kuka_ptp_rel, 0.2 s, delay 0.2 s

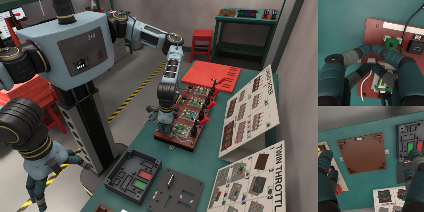R joints 80 79 -73 113 -89 97 123, 418 -360 258, 0 0 -100, 0 100 0, 112, tips 19 -66 131, 19 66 131, -19 66 131, -19 -66 131. L joints 69 29 -92 94 74 -79 -5, 442 76 70, -4 -3 -100, -32 95 -1, 0, tips 19 7 130, 19 -7 130, -19 -7 131, -19 9 131. Torso joints 757. Base. Camera 787 -400 707, -48 60 -64, 81 59 -5

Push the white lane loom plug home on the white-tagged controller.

L: PTP_REL {A1 -0.69, A2 -0.40, A3 1.37, A4 -2.04, A5 1.43, A6 0.52, A7 5.65}
L: SET_thumb({thumb_x 0.0, thumb_y 3.2, thumb_z 1.9})
L: SET_index({index_x 0.0, index_y -4.0, index_z 3.8})
L: SET_middle({middle_x 0.0, middle_y -2.8, middle_z 2.8})
L: SET_ring({ring_x 0.0, ring_y 3.0, ring_z 3.0})
